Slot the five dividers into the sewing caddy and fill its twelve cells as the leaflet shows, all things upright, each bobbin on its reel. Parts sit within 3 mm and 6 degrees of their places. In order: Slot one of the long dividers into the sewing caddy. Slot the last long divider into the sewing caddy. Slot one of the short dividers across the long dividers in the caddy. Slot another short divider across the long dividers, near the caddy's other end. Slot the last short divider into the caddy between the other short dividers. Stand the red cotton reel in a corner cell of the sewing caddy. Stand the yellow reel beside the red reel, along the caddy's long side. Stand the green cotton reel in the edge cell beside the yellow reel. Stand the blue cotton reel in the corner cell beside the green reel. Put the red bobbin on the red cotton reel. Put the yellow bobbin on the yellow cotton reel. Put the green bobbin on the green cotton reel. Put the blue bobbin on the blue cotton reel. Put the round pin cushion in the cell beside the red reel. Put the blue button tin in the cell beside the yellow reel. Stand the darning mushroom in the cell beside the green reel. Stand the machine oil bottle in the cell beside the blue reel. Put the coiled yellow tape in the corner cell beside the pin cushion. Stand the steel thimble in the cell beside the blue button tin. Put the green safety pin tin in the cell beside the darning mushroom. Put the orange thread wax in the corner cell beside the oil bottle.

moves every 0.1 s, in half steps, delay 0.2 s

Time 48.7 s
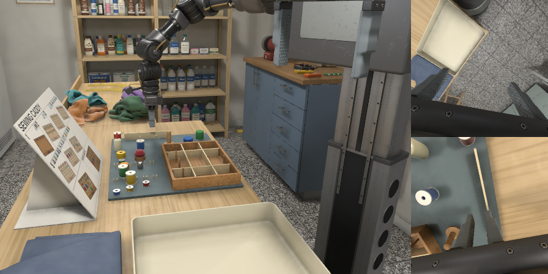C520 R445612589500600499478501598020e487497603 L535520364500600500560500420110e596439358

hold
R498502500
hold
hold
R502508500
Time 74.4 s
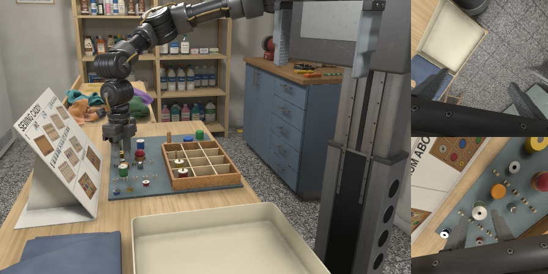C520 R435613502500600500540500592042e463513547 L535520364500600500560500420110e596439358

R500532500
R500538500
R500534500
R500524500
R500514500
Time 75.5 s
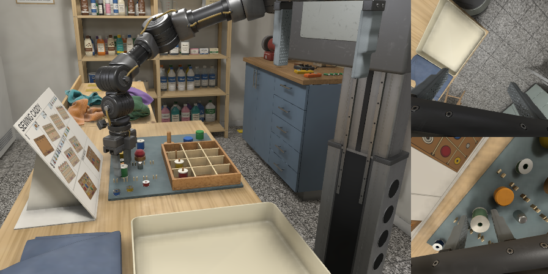C520 R435623502500600500539500592042e464519544 L535520364500600500560500420110e596439358

R500498500500500500463
hold
hold
R502498500
R502486501
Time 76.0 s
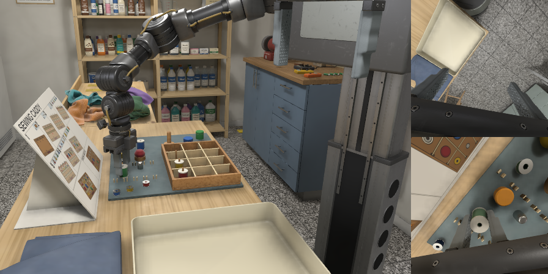C520 R435623502500600499539501592029e464519544 L535520364500600500560500420110e596439358

R508470506
R527456518
R551448530
R571450542e505466575
R578456546e509468574
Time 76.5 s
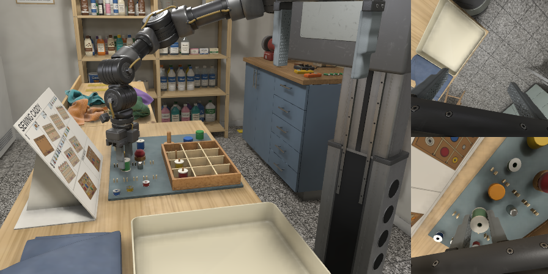C520 R439616504499600500539501592029e463516549 L535520364500600500560500420110e596439358

R583466551
R588474552
R588480554
R586486552
R578494548
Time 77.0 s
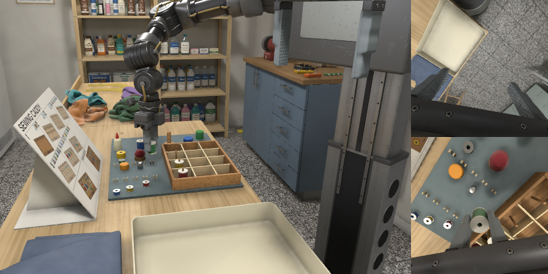C520 R459607516499600499539501592029e466509568 L535520364500600500560500420110e596439358

R566504539
R546512525
R527516516
R510512506
hold
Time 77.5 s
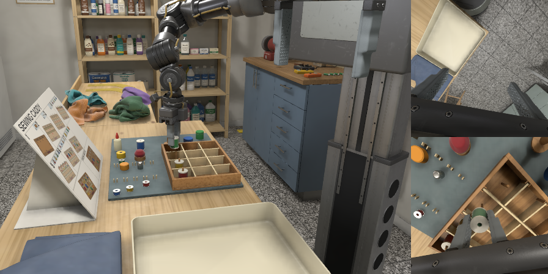C520 R475607526500600499539501592029e471508579 L536520365500600500560500420110e596439358

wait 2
R500502500
R500508502
R500512502
R500514500
R500520500
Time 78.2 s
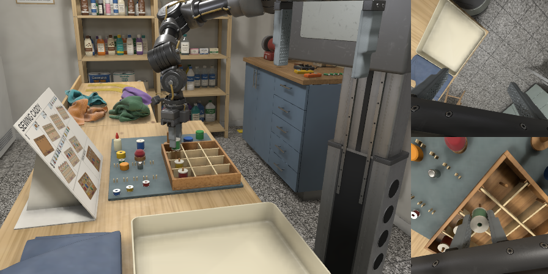C520 R475609526500600500539500592029e472509580 L536520364500600500560500420110e596439358

R500528500
R500532500
R500532500e497510488
R500534502e497510488
R500530500e499514490
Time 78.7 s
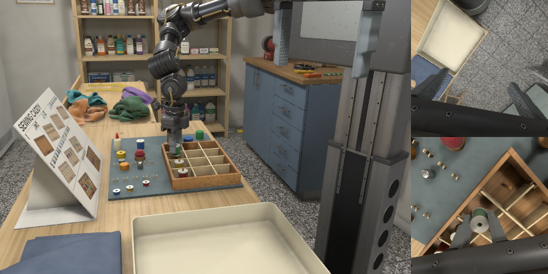C520 R475615526500600500539500592029e472512579 L535520364500600500560500420110e596439358

R502524500
R500512500
hold
hold
R502500500
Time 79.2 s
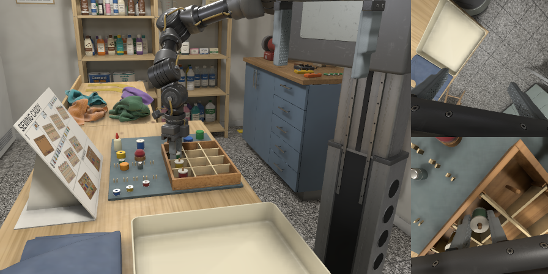C520 R475621526500600500539500592029e472515577 L535520364500600500560500420110e596439358

hold
hold
R500500500
R500500500500500500511
hold
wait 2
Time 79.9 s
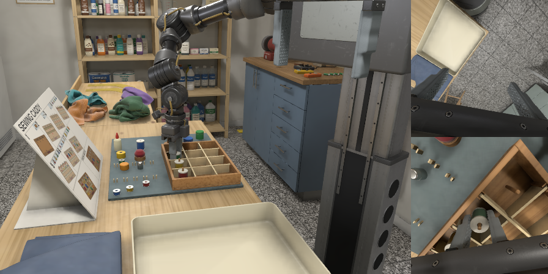C520 R475621527500600499539501592034e472515577 L535520364500600500560500420110e596439358

R500498500
R500484500
R500466500
R499446502
R495436505
R478442520
